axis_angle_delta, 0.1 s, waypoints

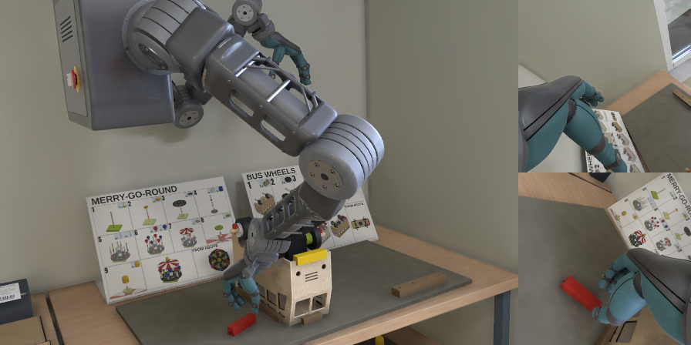R 224 -37 61, 22 10 -97, -42 91 0, 32, tips 15 24 124, 24 70 125, 6 70 125, -10 40 66. L 495 190 552, 0 0 -100, -100 0 0, 96, tips 15 12 123, 21 -106 124, 4 -106 125, -13 -107 122. Base. Camera -234 -1073 589, 43 88 -19, 89 -45 -6

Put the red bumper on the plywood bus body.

right position: -1.3 -0.7 -1.5; rotation: -0.75 -0.11 -0.66 0.1; gripper: 3.3; thumb: 0.0 0.0 0.0; middle: 0.0 0.0 0.0; ring: 0.0 0.0 0.0
left position: 0.0 0.0 -0.1
base: 0.0 0.0 0.0
